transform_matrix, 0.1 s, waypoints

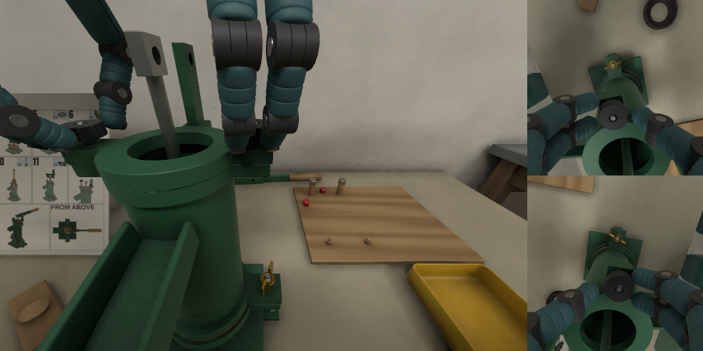R 339 11 275, 0 1 -100, -97 -23 0, 27, tips 0 -23 145, 12 22 147, -12 22 146. L 339 133 277, 0 0 -100, 96 -28 0, 28, tips 0 23 145, 12 -22 147, -12 -22 147. Base. Head 0 30. Camera 199 0 309, 87 0 -50, 0 -100 0
right matrix: 0.231 -0.973 -0.001 0.339 -0.973 -0.231 0.006 0.011 -0.006 -0.001 -1.000 0.275; gripper: 0.027; thumb: 0.000 -0.023 0.145; index: 0.012 0.022 0.147; middle: -0.012 0.022 0.146
left matrix: 0.277 0.961 0.004 0.339 0.961 -0.277 -0.002 0.133 -0.001 0.005 -1.000 0.277; gripper: 0.028; thumb: 0.000 0.023 0.145; index: 0.012 -0.022 0.147; middle: -0.012 -0.022 0.147
base: 0.000 0.000 0.000
head: -0.002 0.525

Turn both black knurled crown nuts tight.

right matrix: 0.234 -0.972 -0.004 0.347 -0.972 -0.234 0.008 0.012 -0.008 0.002 -1.000 0.275; middle: -0.012 0.021 0.147
left matrix: 0.281 0.960 0.004 0.346 0.960 -0.281 -0.001 0.130 0.000 0.004 -1.000 0.277; thumb: 0.000 0.023 0.146; middle: -0.012 -0.020 0.147
base: 0.000 0.000 -0.001
head: 0.003 0.523
